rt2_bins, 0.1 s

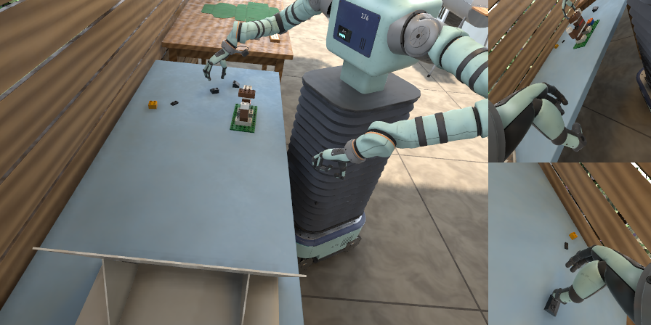R 418 -368 837, 0 -1 -100, 100 -9 0, 45, tips 13 11 105, 18 68 105, 4 68 105. L 347 299 833, 0 0 -100, -58 82 0, 26, tips 14 -13 91, 13 -66 91, 5 -36 62. Base. Camera 921 790 1448, -39 -66 -65, -89 44 9

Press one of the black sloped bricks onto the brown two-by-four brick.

0 125 119 119 128 127 133 110 128 128 128 128 128 128 128 128 128 128 128 128 128 128 128 173 128 128 128 128 128 128 128 128 128 128 128 128
